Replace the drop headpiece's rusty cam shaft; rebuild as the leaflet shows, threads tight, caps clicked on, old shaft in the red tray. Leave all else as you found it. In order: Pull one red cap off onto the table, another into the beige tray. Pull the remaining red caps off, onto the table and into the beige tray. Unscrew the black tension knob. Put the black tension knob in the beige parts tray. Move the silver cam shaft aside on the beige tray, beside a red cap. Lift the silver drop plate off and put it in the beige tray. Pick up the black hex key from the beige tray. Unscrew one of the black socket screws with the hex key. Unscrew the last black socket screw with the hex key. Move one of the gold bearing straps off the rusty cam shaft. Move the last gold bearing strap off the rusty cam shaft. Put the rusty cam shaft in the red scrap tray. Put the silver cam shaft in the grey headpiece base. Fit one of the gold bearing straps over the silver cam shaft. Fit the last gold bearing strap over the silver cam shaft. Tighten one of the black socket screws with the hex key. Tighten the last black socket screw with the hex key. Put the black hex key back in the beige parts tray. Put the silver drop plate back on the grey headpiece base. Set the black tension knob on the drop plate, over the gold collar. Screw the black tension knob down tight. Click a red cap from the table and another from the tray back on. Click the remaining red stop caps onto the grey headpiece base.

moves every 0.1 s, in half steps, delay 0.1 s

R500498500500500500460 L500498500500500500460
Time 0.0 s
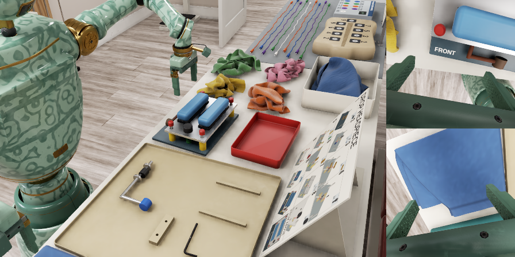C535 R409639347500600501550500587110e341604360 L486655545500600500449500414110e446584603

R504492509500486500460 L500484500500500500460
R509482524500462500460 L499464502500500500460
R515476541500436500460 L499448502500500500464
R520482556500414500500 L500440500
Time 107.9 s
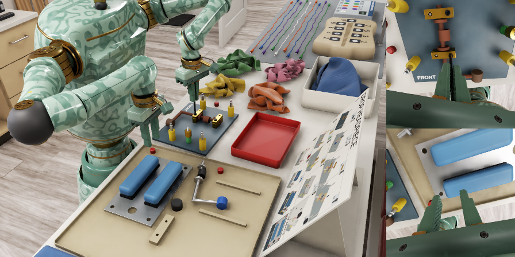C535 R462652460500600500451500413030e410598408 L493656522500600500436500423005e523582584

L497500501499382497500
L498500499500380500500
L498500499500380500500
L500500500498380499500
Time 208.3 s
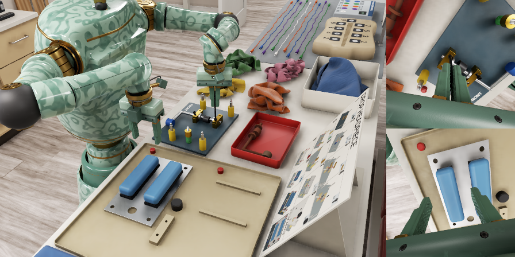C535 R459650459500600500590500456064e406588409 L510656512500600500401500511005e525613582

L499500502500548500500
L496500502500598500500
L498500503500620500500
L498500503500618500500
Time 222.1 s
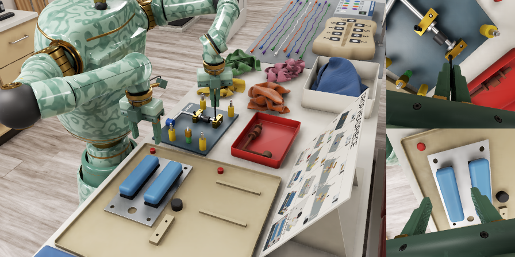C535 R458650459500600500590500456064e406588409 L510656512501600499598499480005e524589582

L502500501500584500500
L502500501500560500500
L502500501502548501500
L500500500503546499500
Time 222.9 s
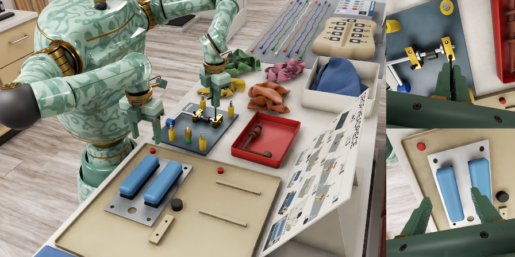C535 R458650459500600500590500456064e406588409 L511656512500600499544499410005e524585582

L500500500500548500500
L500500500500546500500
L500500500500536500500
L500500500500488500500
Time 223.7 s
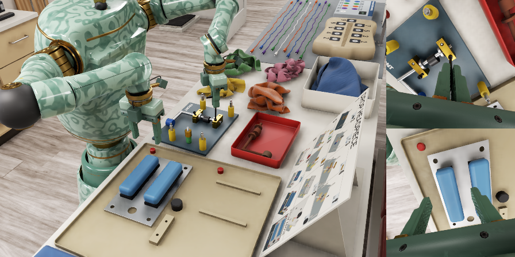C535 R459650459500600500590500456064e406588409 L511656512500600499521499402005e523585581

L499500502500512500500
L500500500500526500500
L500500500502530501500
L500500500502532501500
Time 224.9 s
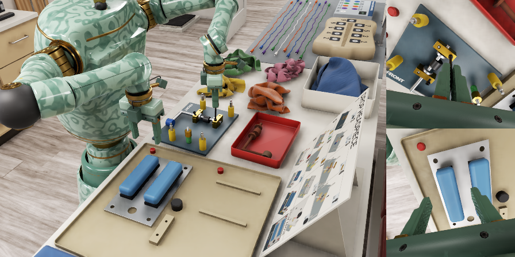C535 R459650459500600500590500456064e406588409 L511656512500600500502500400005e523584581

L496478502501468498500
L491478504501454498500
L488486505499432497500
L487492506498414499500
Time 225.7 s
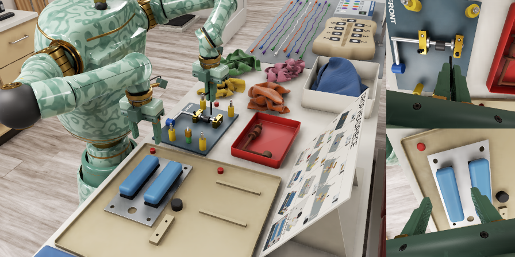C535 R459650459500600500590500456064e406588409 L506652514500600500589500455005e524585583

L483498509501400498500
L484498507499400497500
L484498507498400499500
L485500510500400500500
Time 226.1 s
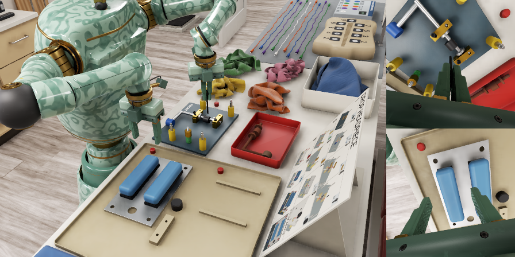C535 R459650459500600500590500456064e406588409 L503652516500600500596500527005e525588584

L485500510501400498500
L483500509501400498500
L483498509501400498500
L483498509500400500500
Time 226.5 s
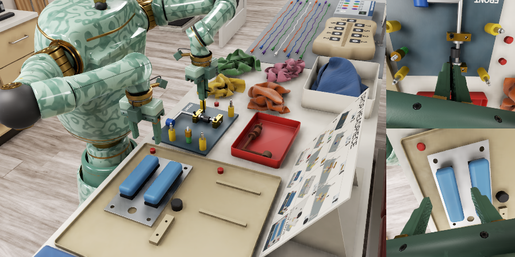C535 R459650459500600500590500456064e406588409 L500652518500600500553500585005e525592585

L484500507500398500500
L484502507501400498500
L483500509501400498500
L483500509501400498500
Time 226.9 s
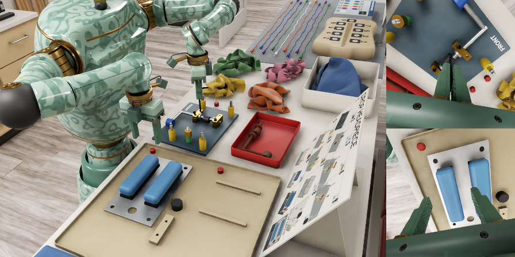C535 R459650459500600500590500456064e406588409 L496652519500600500481500598005e526597585

L485502510500400500500
L486502508500408500500
L487504506501416498500
L488508505501440498500
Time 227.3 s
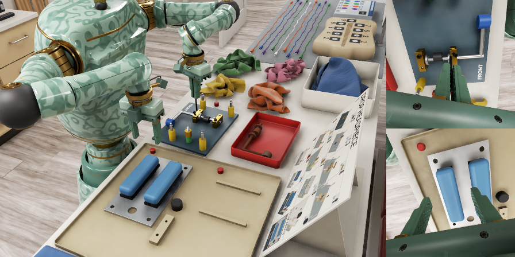C535 R459650459500600500590500456064e406588409 L494652521500600500423500564005e526603585

L492510502500464500500
L496506502500482500500
L499502502
hold
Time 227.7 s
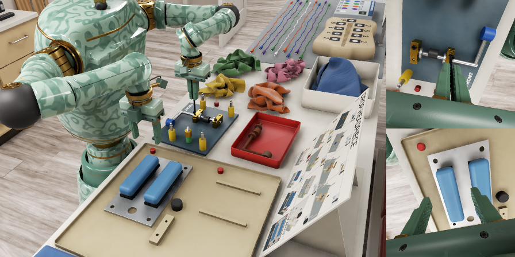C535 R459650459500600500590500456064e406588409 L493654521500600500413500549005e526606585

hold
L501504503500488500500
L501506505498478499500
L500508504498484499500
L501510503500494500500
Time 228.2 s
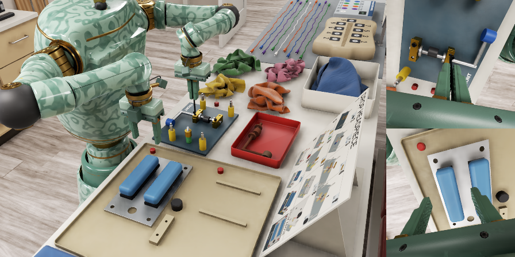C535 R458650459500600500590500456064e406588409 L493654522500600500409500541005e526607586

L502514501
L503516499
L502516501
L499502502
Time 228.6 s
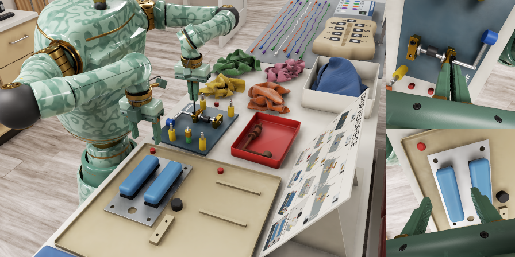C535 R459650459500600500590500456064e406588409 L493656522500600500408500540005e526608586

hold
hold
L499500502500546500500
L497500501500592500500
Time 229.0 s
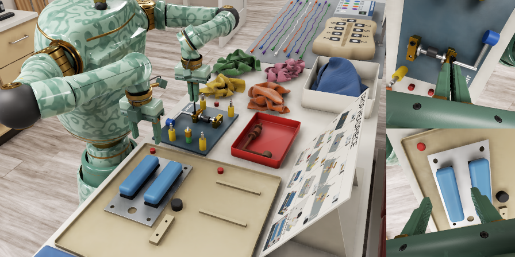C535 R459650459500600500590500456064e406588409 L493656522500600500410500543005e526607586

L496498502500608500500
L498498503499610502500
L500500504501610503500
L500500504502610501500
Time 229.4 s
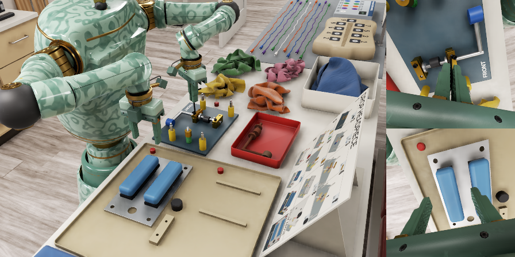C535 R459650459500600500590500456064e406588409 L493656522500600499468501595005e526601587

L498500503500610500500
L499500502500610500500
L501500503499610502500
L501498503499610502500
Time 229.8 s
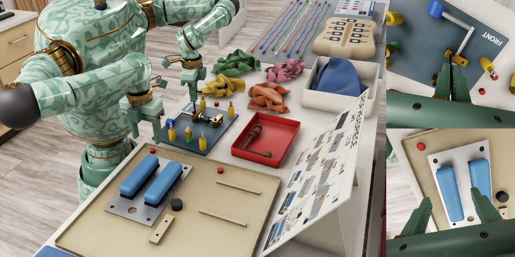C535 R459650459500600500590500456064e406588409 L493657523500600500547500588005e526594587

L501498503499612502500
L501500503500610500500
L502500501500610500500
L502498501502612501500
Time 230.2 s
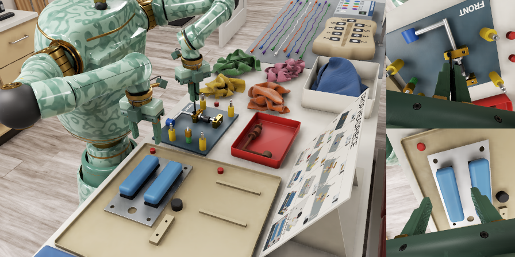C535 R459650459500600500590500456064e406588409 L493657523500600499597500526005e525589587

L502500501502612501500
L502500501499612502500
L500498500499612502500
L500498500499612502500
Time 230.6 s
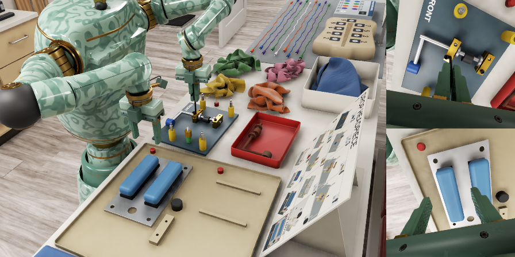C535 R459650459500600500590500456064e406588409 L494657523500600500585500447005e524584586

L499500497501610503500
L501500498502610501500
L501500498500610500500
L499500497499612502500
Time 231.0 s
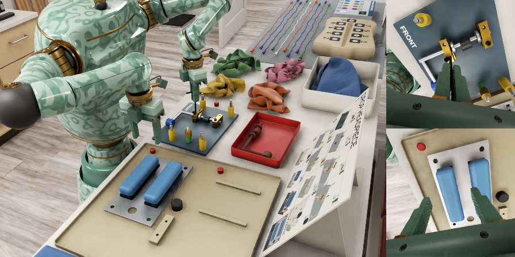C535 R459650459500600500590500456064e406588409 L494657522500600500519500402005e523581585

L498500499499612502500
L498500499500610500500
L497500501502610501500
L497498501502604501500
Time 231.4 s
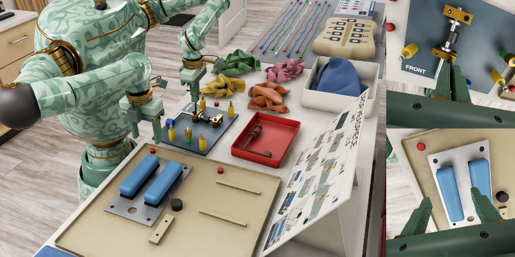C535 R459650459500600500590500456064e406588409 L494657522500600499441500419005e522578584

L497494501502566501500
L498490499500516500500
L500492500500454500500
L501496503500406500500
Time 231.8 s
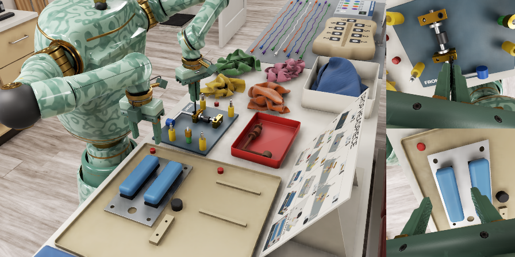C535 R459650459500600500590500456064e406588409 L493655522500600500418500443005e521576584

L501498503498386499500
L501498503499382497500
L501500503501382498500
L498500503500380500500
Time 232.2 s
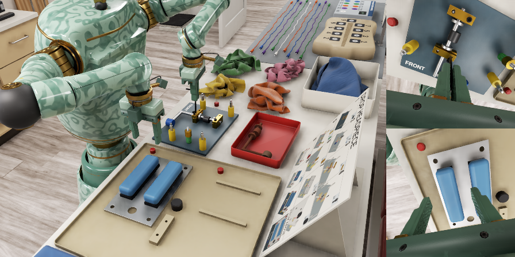C535 R459650459500600500590500456064e406588409 L494655522500600500488500401005e523580585

L498500503498382499500
L498500503499382497500
L497498501501380498500
L496498502500380500500
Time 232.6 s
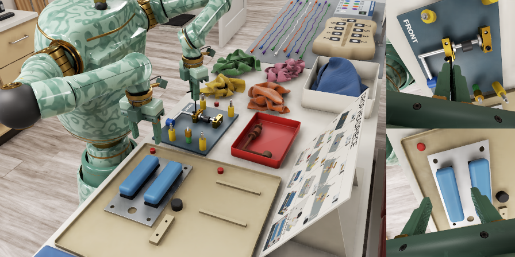C535 R459650459500600500590500456064e406588409 L494655523500600500568499427005e524584586

L497500501498380499500
L496500502501380498500
L496500500501380498500
L496500500500380500500e503518499
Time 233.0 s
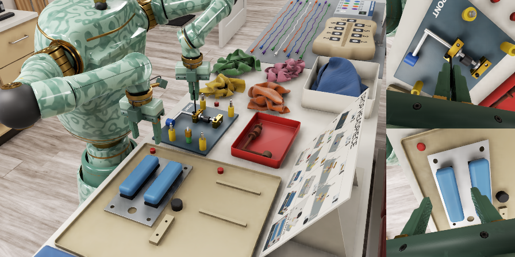C535 R459650459500600500590500456064e406588409 L493655523500600500600500507005e525589587

L496500500500378500500
L497498498501380498500
L498498496499382497500
L497500498498380499500
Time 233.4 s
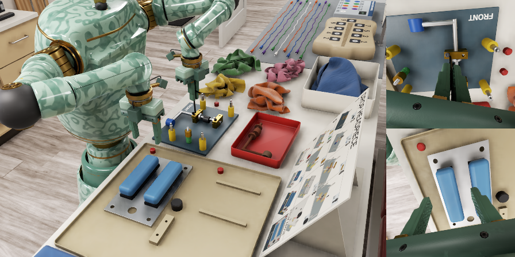C535 R459650459500600500590500456064e406588409 L493655523500600500558500582005e526593586

L498500499500380500500
L498500499500378500500
L499500497500380500500
L499500497500380500500
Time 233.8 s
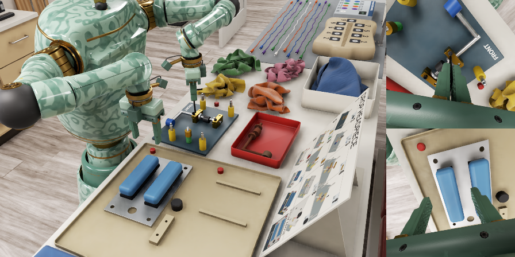C535 R459650459500600500590500456064e406588409 L493655522501600500473500596005e526600586

L499500497500380500500
L501500498500390500500
L500500500500430500500
L498500499500474500500
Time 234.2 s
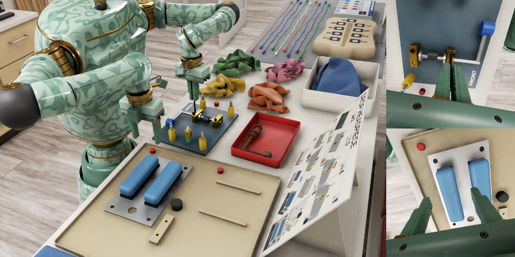C535 R459650459500600500590500456064e406588409 L493655522500600500411500546005e526606586

L498502499
hold
L497506501
L497508501
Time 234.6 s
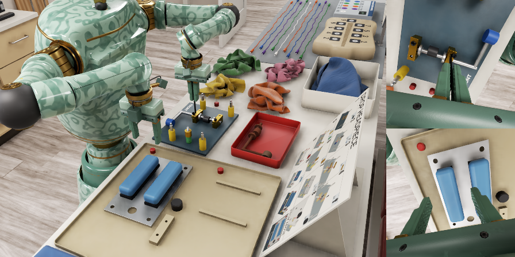C535 R459650459500600500590500456064e406588409 L493656522500600500409500541005e526606586

hold
hold
hold
L497498501499550502500
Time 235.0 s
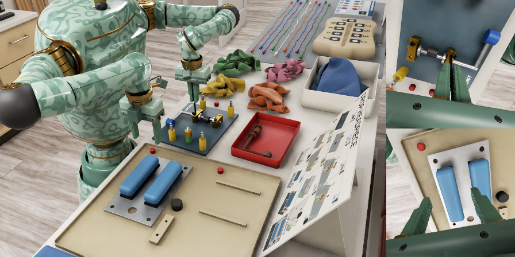C535 R459650459500600500590500456064e406588409 L493657522501600500409500541005e526606586

L499498502499598502500
L498498503499618502500
L498498503499620502500
L498498503499620502500
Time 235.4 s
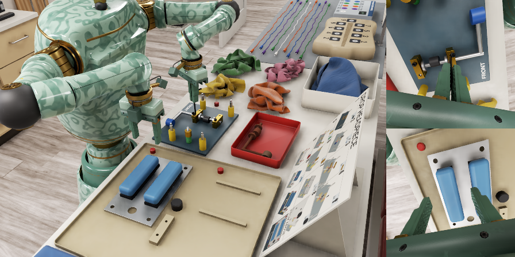C535 R459650459500600500590500456064e406588409 L493657522500600500465500594005e526600587

L500500504500620500500
L500500504500620500500
L499498502499618502500
L501498503499618502500
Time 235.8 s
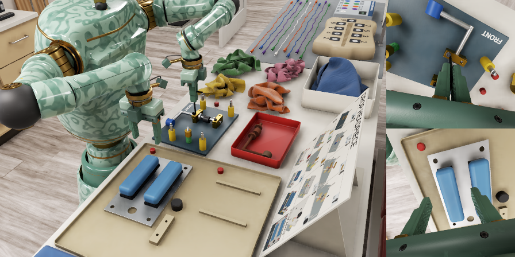C535 R459650459500600500590500456064e406588409 L493657523500600500550500587005e526594587

L501498503499620502500
L501498503500620500500
L502500501500620500500
L502500501499620502500
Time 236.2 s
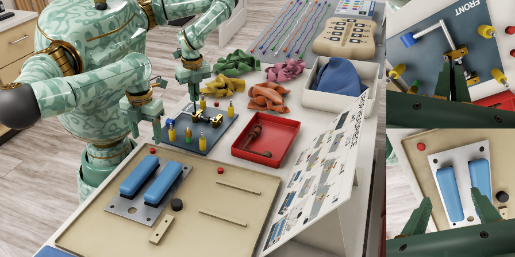C535 R459650459500600500590500456064e406588409 L493657523500600500599500516005e525588587

L502498501499620502500
L503498499500618500500
L501498498500618500500
L501500498502620501500
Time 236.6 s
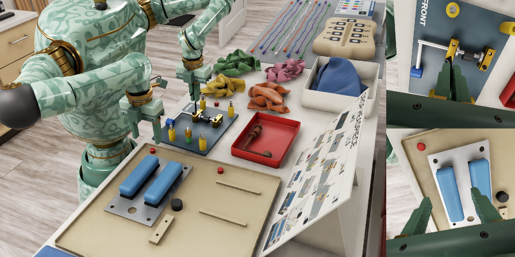C535 R459650459500600500590500456064e406588409 L494657523500600500575500434005e524584586

L501500498499620502500
L501498498499620502500
L500498500500620500500
L498500499502620501500
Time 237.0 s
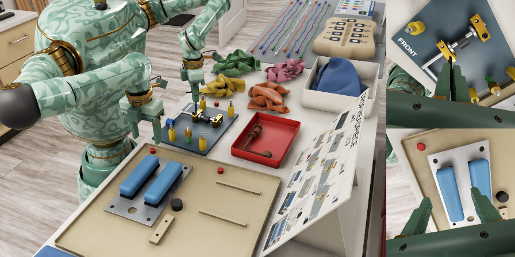C535 R459650459500600500590500456064e406588409 L494657523500600499496499400005e523580585

L499500497502620501500
L499498497499618502500
L498498499499612502500
L497494501500572500500
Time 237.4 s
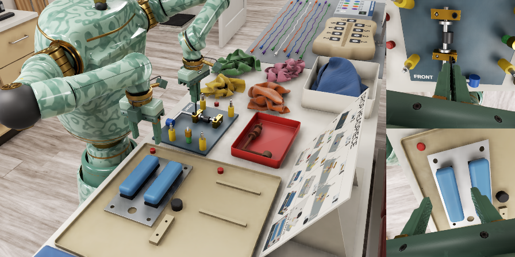C535 R459650459500600500590500456064e406588409 L494657522500600499421499438005e522577584

L497490501501520498500
L500492500500454500500
L502496501500406500500
L501498503500384500500
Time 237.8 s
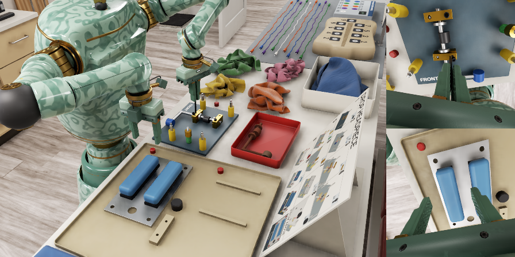C535 R459650459500600500590500456064e406588409 L494655522500600500438500422005e522577584

L500500504501382498500
L498500503499382497500
L498500503499380497500e504512505
L498498503498382499500
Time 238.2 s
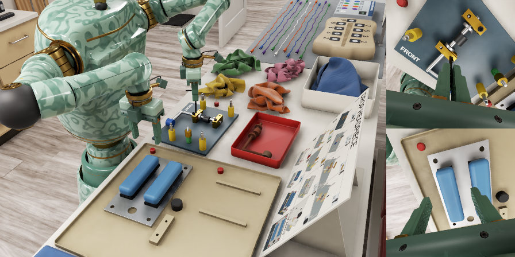C535 R459650459500600500590500456064e406588409 L494656523500600500521500402005e523580586

L499498502500382500500
L498500503500380500500
L497500501501380498500
L496500502501380498500
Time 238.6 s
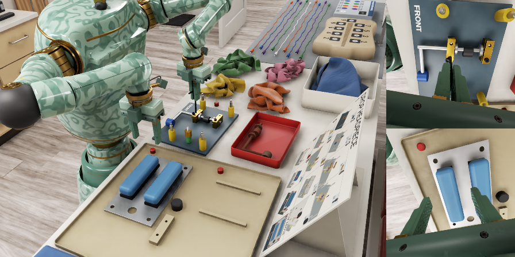C535 R459650459500600500590500456064e406588409 L494656523500600500589500454005e524584587

L497498501499382497500
L497498501499380497500
L496498500499380497500e502516497
L497500498500382500500
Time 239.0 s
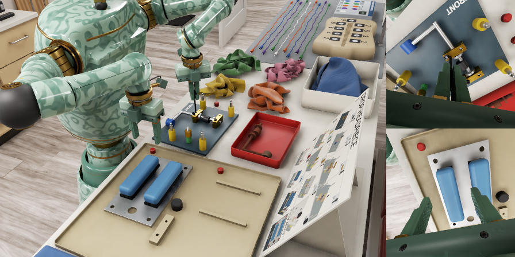C535 R459650459500600500590500456064e406588409 L493655523501600500592500540005e525588587

L497500498500382500500
L498500499500380500500
L498500499501378498500
L499500497501380498500
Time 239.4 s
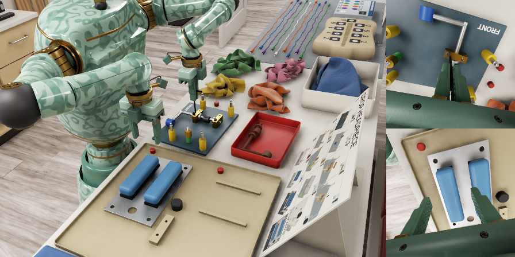C535 R459650459500600500590500456064e406588409 L493656523500600500527500596005e526594587

L498498496499380497500
L498500499498380499500
L498500499500382500500
L501500498500380500500
